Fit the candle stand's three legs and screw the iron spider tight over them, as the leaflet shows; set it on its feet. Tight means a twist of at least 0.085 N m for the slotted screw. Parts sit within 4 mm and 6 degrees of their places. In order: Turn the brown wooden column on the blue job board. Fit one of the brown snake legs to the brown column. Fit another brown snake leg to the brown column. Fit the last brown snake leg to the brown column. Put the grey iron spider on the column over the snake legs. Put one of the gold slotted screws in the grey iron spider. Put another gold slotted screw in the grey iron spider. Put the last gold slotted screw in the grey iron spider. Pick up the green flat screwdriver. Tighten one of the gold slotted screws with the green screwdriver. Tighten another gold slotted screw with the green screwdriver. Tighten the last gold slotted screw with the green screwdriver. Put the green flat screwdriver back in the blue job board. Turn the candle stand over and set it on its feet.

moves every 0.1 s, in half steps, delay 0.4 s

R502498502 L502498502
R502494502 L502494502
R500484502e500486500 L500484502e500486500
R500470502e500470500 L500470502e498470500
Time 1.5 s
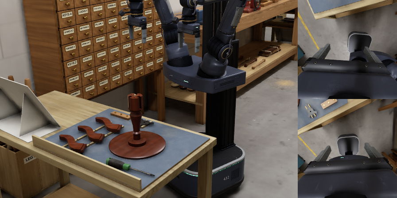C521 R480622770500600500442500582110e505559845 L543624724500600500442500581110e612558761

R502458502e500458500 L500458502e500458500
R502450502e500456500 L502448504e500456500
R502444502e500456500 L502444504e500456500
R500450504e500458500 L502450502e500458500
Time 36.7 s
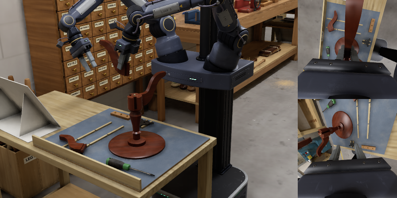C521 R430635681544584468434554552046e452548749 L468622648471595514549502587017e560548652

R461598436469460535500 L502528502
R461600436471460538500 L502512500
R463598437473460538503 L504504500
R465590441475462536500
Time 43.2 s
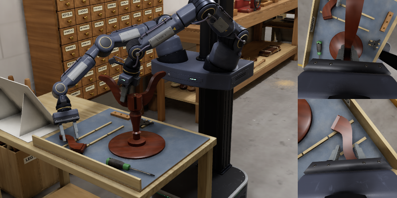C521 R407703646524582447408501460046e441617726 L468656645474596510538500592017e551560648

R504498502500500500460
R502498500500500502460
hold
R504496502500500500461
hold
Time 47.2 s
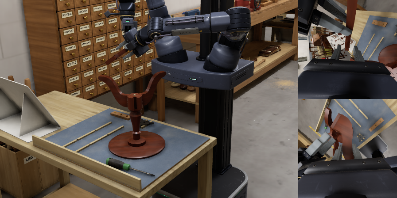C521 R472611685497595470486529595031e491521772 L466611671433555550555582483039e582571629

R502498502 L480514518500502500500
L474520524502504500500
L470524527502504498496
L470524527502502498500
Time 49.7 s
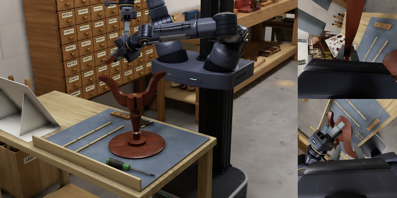C521 R471598690497595470486529595042e491522780 L456619679436555554555582483017e570576630

R486554525507458515500 L524502456531432438500
R520582504508438519500 L524500456531424440500
R541600489510424521497 L524500454529420442500
R549608486512416521500 L524502454527418446500
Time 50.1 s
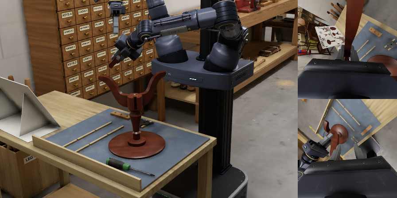C521 R457597702498595470481529594041e490524789 L459620673440565546577562513017e570566634

R551610486512412521500 L526502454525414448500
R549606486511414517500 L526500456520412454500
R549608486509414517496 L524498454516410457500
R549608486509414515500 L524500454513408463500
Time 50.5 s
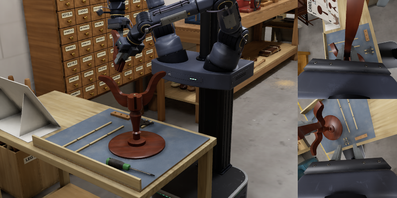C521 R461616702498597476436517575036e490523783 L464620663450580532572518567017e568551645

R551612486511410513500 L526498454509402467500
R553612487511410513500 L526498454507400470500
R552610484509410511497 L526498454502400474500
R552608484507410509500 L526498454500400478500
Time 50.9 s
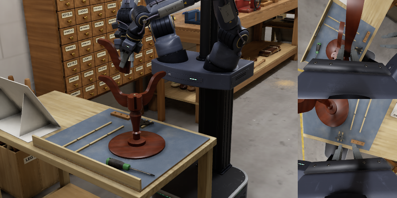C521 R471639699498598482403502523032e488522762 L469621653463592516517490598017e564542657

R552610484509410507500 L526498454496398482500
R552610484509410507500 L528498454491398487500
R549606486508414505496 L526498456487402491500
R545600488508418503500 L524500458484406497500
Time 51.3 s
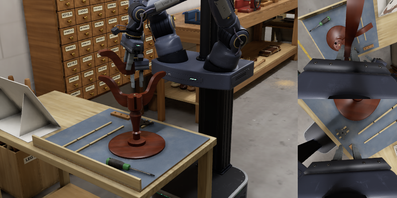C521 R482663696499599490409495458029e484531735 L474621643478598498446489583017e558538667

R539588489506428501500 L521510466484418499500
R529564492504448500500 L516530475486442501500
R518538498502468500500 L509550485490464501500
R508516499502486500500 L506564495494484499500
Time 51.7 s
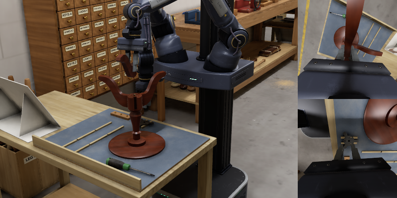C521 R492687693500600497454497411025e488548709 L479620633495598482403500526017e550537676

R504506500500494500500 L504566500498494500500
R502500500 L502552502
L502530502
L502512502
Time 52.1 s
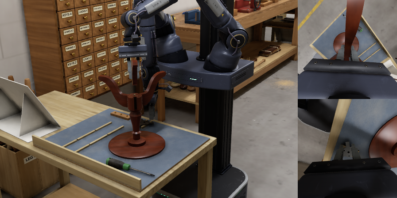C521 R497699691500600500486500401025e494562697 L482628628503596473401500487017e543540680

L502504502
L500500502
hold
hold
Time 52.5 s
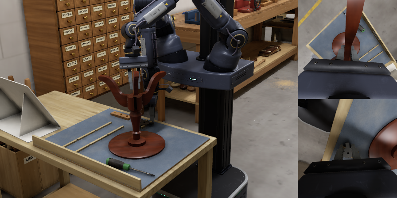C521 R498699691501600500488500401025e494563696 L482638628504596473401500487017e539544679

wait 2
L502500502
hold
L502502502
L502506500
L502508500500502502500
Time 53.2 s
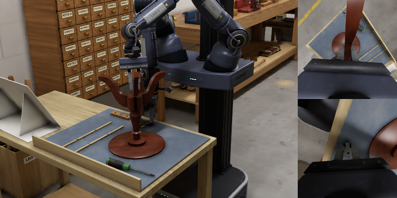C521 R497699691501600500487500401025e494563696 L482638628504596473401500487017e539544679

L502508502
L500506502
L500506502
L502506502
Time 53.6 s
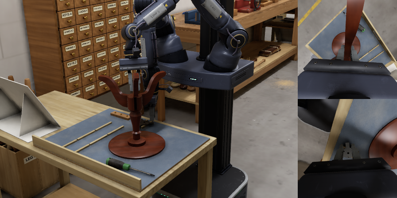C521 R497699691501600500487500401025e494563696 L482640628504596473401500487017e539545679

L502506502
L502506502
L502506502
L502506502
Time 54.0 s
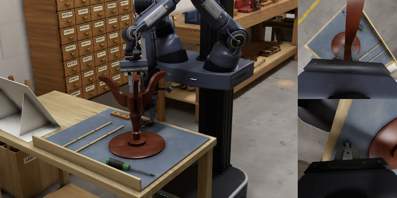C521 R497699691501600500487500401025e494563696 L482641628503596473401499488017e538545679

L502506502
L502508502
L502510502
L502510502
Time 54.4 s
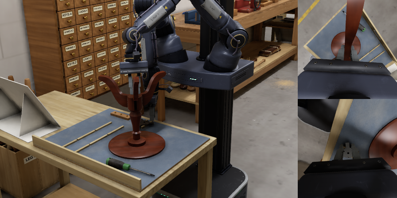C521 R497699691501600500487500401025e494563696 L482643628503596473401499488017e538546679

L502508502
L502508502
L500510502
L500510502
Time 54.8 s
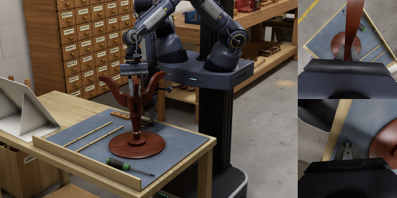C521 R497699691501600500487500401025e494563696 L482645628503596472401499488017e537546679

L500508502
L502508502
L502510502
L502510502
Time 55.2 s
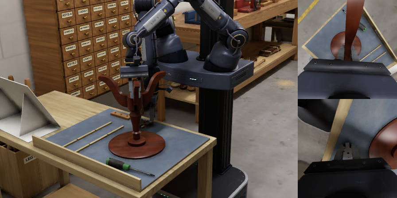C521 R498699691501600500487500401025e494563696 L482648628503596472401499487017e536547678

L502510502
L502510502
L500510502
L500508502
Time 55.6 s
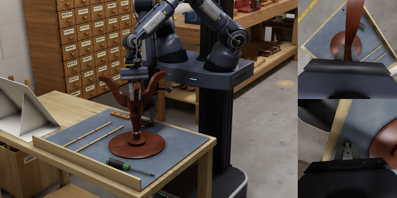C521 R497699691501600500487500401025e494563696 L482650628503596473401499488017e535548678

L502508502
L502508502
L502510502
L500508502
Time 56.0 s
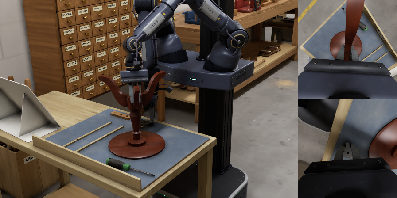C521 R497699691501600500487500401025e494563696 L482652628503596473401499487017e535550678

L502508502
L502506502
L502504502
hold
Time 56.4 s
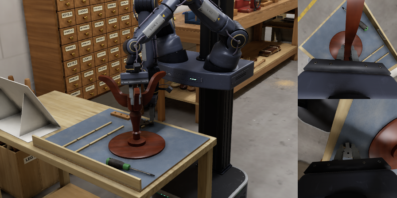C521 R497699691501600500487500401025e494563696 L482655628503596473401499487017e534551678

hold
R500502500
R502504502
R502508502
R502512502
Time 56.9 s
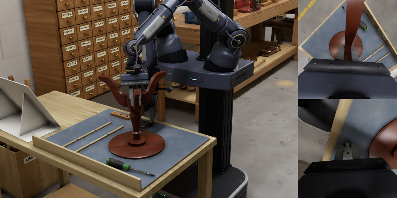C521 R498699691500600500487500401025e494563696 L482656628503596473401499488017e533551677

R500516502
R500518502
R500516502
R502514502
